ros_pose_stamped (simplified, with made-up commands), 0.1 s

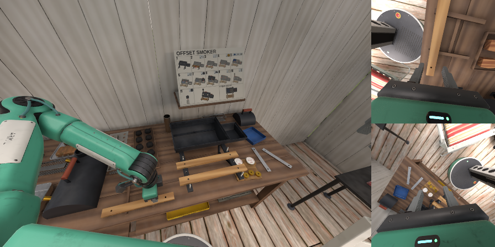R 406 -452 437, -1 -1 -100, -94 35 0, 52. L 328 162 103, 0 -1 -100, 94 33 0, 48. Base. Head 6 41. Camera 138 8 677, 75 8 -66, 10 -99 0
right_pose: {position: {x: 0.4059, y: -0.4522, z: 0.4367}, orientation: {x: 0.570, y: -0.821, z: 0.003, w: 0.005}}
right_gripper: {position: 0.0524}
left_pose: {position: {x: 0.3278, y: 0.1616, z: 0.1034}, orientation: {x: 0.580, y: 0.815, z: -0.003, w: 0.002}}
left_gripper: {position: 0.0481}
base: {forward: 0.0000, left: 0.0000, turn_left: 0.000}
head: {pan: 0.103, tilt: 0.715}

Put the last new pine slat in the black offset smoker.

right_pose: {position: {x: 0.4057, y: -0.4524, z: 0.4368}, orientation: {x: 0.570, y: -0.821, z: 0.003, w: 0.005}}
left_pose: {position: {x: 0.3264, y: 0.1640, z: 0.0994}, orientation: {x: 0.580, y: 0.815, z: -0.002, w: 0.001}}
base: {forward: 0.0001, left: -0.0001, turn_left: 0.000}
head: {pan: 0.102, tilt: 0.716}
